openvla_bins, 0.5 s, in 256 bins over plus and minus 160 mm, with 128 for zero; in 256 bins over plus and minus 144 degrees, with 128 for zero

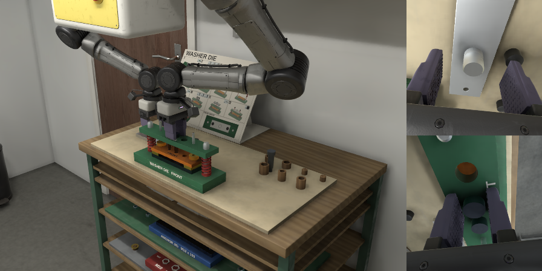R -83 -9 1279, 1 92 40, -69 29 -66, 29. L -173 -35 1524, 1 92 39, 71 -29 65, 66. Base. Camera 635, -1 -92 -39

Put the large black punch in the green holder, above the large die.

129 115 122 128 128 128 141 128 128 128 128 128 128 179 128 128 128
